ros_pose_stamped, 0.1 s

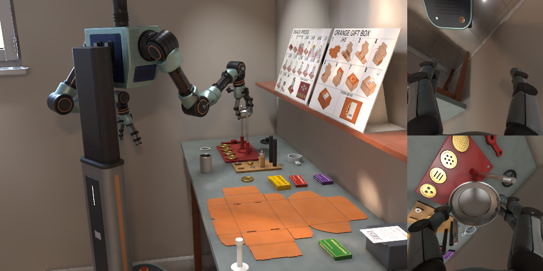R 594 -227 218, 26 1 -97, 96 10 26, 80, tips 0 -50 146, 12 47 147, -12 46 147. L 218 250 81, 14 0 -99, 0 100 0, 126, tips 0 75 145, 12 -74 147, -12 -74 147. Base. Camera -1046 -1536 645, 69 68 -25, 69 -72 -4
right_pose: {position: {x: 0.5943, y: -0.2268, z: 0.2184}, orientation: {x: 0.665, y: 0.735, z: 0.091, w: 0.095}}
right_gripper: {position: 0.0796}
right_thumb: {thumb_x: 0.0000, thumb_y: -0.0503, thumb_z: 0.1456}
right_index: {index_x: 0.0115, index_y: 0.0466, index_z: 0.1469}
right_middle: {middle_x: -0.0115, middle_y: 0.0461, middle_z: 0.1467}
left_pose: {position: {x: 0.2181, y: 0.2495, z: 0.0812}, orientation: {x: 0.001, y: 0.998, z: 0.000, w: 0.068}}
left_gripper: {position: 0.1261}
left_thumb: {thumb_x: 0.0000, thumb_y: 0.0751, thumb_z: 0.1454}
left_index: {index_x: 0.0115, index_y: -0.0741, index_z: 0.1465}
left_middle: {middle_x: -0.0115, middle_y: -0.0741, middle_z: 0.1465}
base: {forward: 0.0000, left: 0.0000, turn_left: 0.000}

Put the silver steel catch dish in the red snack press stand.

right_pose: {position: {x: 0.5951, y: -0.2257, z: 0.1777}, orientation: {x: 0.671, y: 0.736, z: 0.059, w: 0.064}}
right_gripper: {position: 0.0646}
right_thumb: {thumb_x: 0.0000, thumb_y: -0.0349, thumb_z: 0.1450}
right_index: {index_x: 0.0115, index_y: 0.0323, index_z: 0.1461}
right_middle: {middle_x: -0.0115, middle_y: 0.0318, middle_z: 0.1458}
left_pose: {position: {x: 0.2182, y: 0.2499, z: 0.0810}, orientation: {x: 0.001, y: 0.998, z: 0.000, w: 0.068}}
